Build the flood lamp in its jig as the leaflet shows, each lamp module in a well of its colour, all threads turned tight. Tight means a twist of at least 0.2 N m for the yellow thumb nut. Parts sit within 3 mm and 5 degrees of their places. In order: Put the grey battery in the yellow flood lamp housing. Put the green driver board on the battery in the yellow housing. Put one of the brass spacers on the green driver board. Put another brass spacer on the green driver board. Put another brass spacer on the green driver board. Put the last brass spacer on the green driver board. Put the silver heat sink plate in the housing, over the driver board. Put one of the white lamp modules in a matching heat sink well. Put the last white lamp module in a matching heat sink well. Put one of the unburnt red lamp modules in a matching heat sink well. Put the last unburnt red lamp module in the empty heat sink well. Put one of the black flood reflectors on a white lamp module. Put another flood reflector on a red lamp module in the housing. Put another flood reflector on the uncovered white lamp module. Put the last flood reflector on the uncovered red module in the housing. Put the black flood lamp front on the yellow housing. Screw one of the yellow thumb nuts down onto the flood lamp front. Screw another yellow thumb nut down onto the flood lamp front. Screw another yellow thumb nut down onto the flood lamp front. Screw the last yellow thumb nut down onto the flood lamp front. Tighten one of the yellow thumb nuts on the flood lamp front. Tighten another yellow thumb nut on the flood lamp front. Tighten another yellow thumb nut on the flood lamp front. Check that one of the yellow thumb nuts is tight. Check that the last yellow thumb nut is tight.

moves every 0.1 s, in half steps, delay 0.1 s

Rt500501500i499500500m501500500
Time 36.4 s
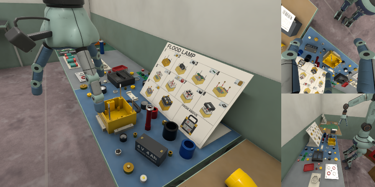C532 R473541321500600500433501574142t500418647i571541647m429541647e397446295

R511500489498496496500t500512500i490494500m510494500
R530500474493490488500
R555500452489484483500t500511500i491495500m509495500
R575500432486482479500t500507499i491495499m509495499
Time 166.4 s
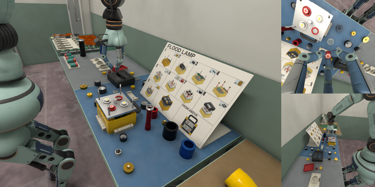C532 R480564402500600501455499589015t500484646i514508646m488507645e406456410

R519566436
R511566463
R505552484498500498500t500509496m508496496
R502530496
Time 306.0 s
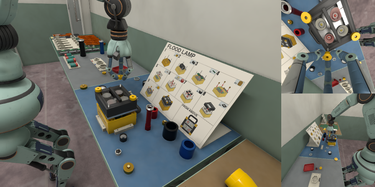C532 R485570395501600499412501548019t500481646i513508645m483509646e413459407

hold
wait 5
R500502500i489492494m514489492
hold
hold
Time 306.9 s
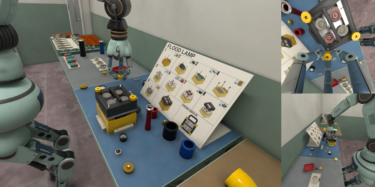C532 R485570395501600499412501548019t500481646i513508645m483509646e413459408

hold
R498512498504500498500
R496524496506500496500
R498526496504500496500
R500520498
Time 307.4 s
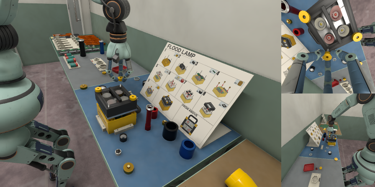C532 R484573395502600501412501548019t500481646i513507645m483509646e413460407

R500516500
R500514500
R498514500
R498512500
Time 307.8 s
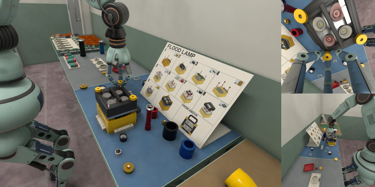C532 R484577395503600502412502548019t500481646i513507645m483509646e415461407

hold
hold
hold
R500502500500546500500
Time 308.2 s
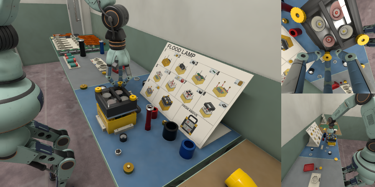C532 R484578395503600502412502548019t500482646i513507645m483509646e415461407

R500502502500594500500i490494495m515490491
R500502502500610500500
R500502502500610500500
R500502502500612500500
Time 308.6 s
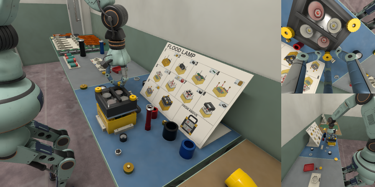C532 R484578395504600500450502587019t500482646i513507645m483509646e415461407

R502502502500612502500
R502502502500610502500i488495494
R502502502500612500500
R504502502500610500500
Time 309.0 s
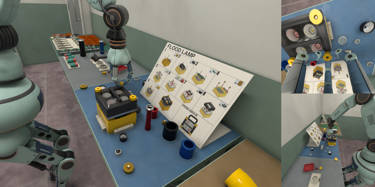C532 R484578396502600497531502595019t500482646i514506646m483510646e415461408

R504502502500612502500
R504502500500610502500
R506502500500612500500
R504502498500612500500
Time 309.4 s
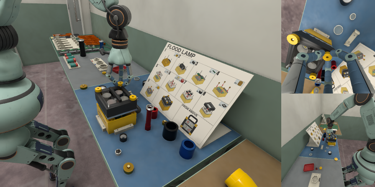C532 R485578396499600497591502542019t500482646i514507646m484509646e417462408

R504502498500612500500
R504502498500612502500
R504502496500612502500
R504502496498610500500t499512494i488496494m514488491
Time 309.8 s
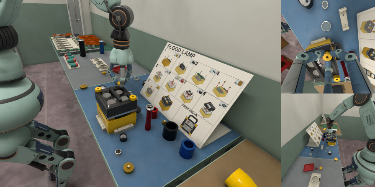C532 R485578396497600498592502461019t500482646i513507645m484509646e418463408

R502502496498610500500
R502502494500612500500
R500502494500612500500
R500502496500612500500
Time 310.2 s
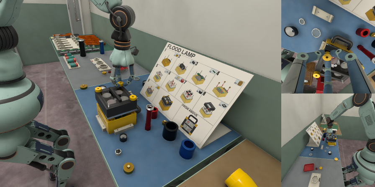C532 R486578395496600501534502406019t500481646i513507645m483508646e419464407

R500502496500610500500t499513494i489497495m515490491
R498502496500610500500
R498502496500610500500
R498502498500612502500
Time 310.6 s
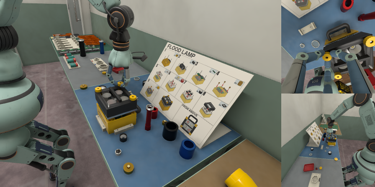C532 R485578395498600503453502412019t500481646i512507645m482508646e418463406

R496502498500612502500t499513494i490496495
R496502498498612500500
R496502500498602500500
R498502500500564500500t499512494i491495496m516490491
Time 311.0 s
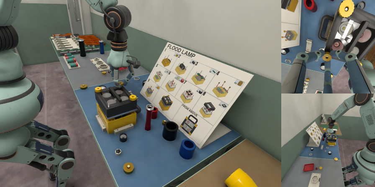C532 R485578394501600504403502476019t500482645i512507645m482509646e417462406

R500502500500524500500
hold
hold
R500500500496494502500t499509496i493497497m512492494
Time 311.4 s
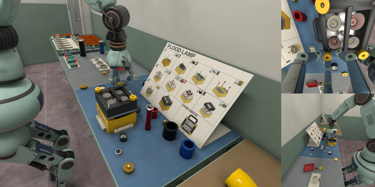C532 R484578395502600503400502505019t500482645i513507645m483509646e416462406

R502500502494482504500t500503499i497499499m504497498
R502502504496446502500t500499500i501500500m499501500
R502502504498408500500t500498500i502501500m498501500
R500500504500392500500
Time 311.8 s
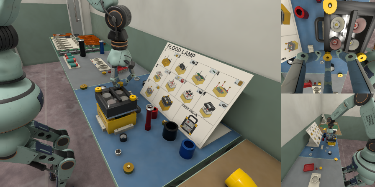C532 R485578395500600500401500485021t500481646i514509646m482509646e417462407

R500500502500390500500
R500500500500390500500m501500500
R500500500500390500500i499498499m501500500
R500500500502388500500
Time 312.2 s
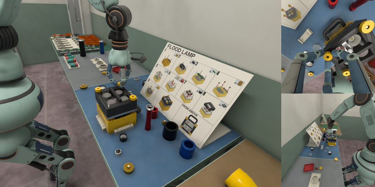C532 R485578395500600500443500418025t500480645i515510646m481510646e417463407

R500500500502390500500i499498499
R500500500500390498500i499498499
R500500500500388498500
R498500500500390500500i499497499
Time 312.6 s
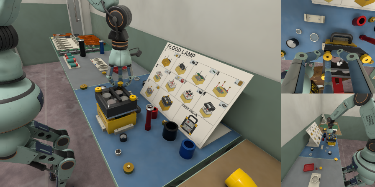C532 R485578395500600500524500403024t500479646i515510646m481510646e417462407

R500500500500390500500
R500500500500390500500
R498500500500390500500
R498500500500390500500
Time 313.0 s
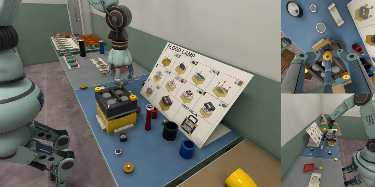C532 R485578395500600500588500452024t500479646i516509646m481510646e417462407

R500500500500388500500
R500500500500390500500i498496499
R498500500500390500500
R498500498500390500500i498495499
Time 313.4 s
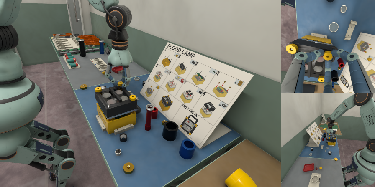C532 R485578395500600500595500532025t500479646i516510646m481510646e417462407

R500500498500390500500i498495498
R500500498500390500500
R500500498500388500500
R500500498500388500500i498494498
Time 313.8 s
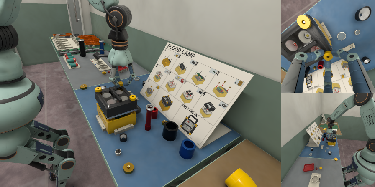C532 R485578395500600500540500592025t500479646i516510646m481510646e417462407

R500500498500390500500
R500500498500390498500t500501500i497494498
R502500498500390498500
R502500498500390500500
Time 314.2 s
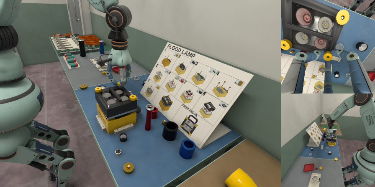C532 R485578395500600500458500591024t500480645i516508645m481510646e417462407

R502500500500396500500
R502500500500436500500i497497498
R502500500500478500500
hold
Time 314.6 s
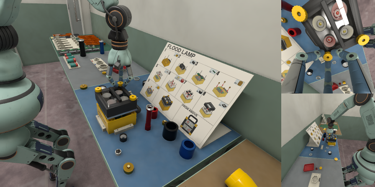C532 R485578395500600500410500544023t500480646i516507645m481510646e417462407

Ri496497499
Ri496498499
hold
Rt500503501i500500501m503499501
R502500502500506500500i502501501
R500500502500518500500i502501501m504498501
R500502502500554500500t500501499i496498498m503498498
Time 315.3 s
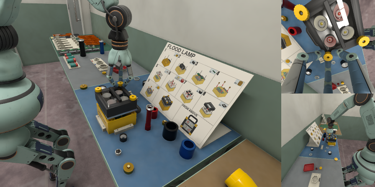C532 R485578395500600500410500544022t500482646i516509646m482510647e417463407

R500502502500590500500t500504497i490495495m506496496
R500502500500606500500t500506497i488494495m507495495
R500500500500610500500t500507497i488494495m507495496
R500500500500608500500t500507497i487494494m508494496
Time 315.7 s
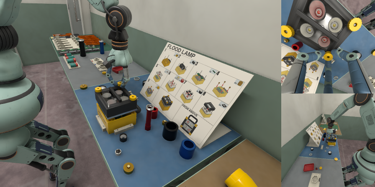C532 R485579395500600500449500586020t500482646i516508646m484510646e417463407

R500500500500608500500t500508496m509494495
R502500500500608500500
R502500500500608500500
R502500500500610502500
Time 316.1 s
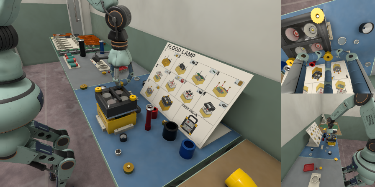C532 R485579395500600500529500596020t500482646i515508646m484509646e417462407

R500500500500608502500
R500498500500610500500
R500498500500610500500
R500500500500608500500
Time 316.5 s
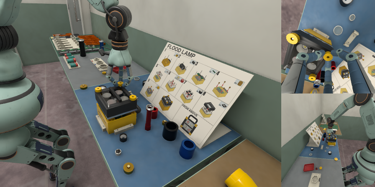C532 R485579395500600500590500544020t500482646i515508646m484509646e417462407

R500500498500608500500
R500498498500610500500
R500498500500610502500
R500500500500610502500
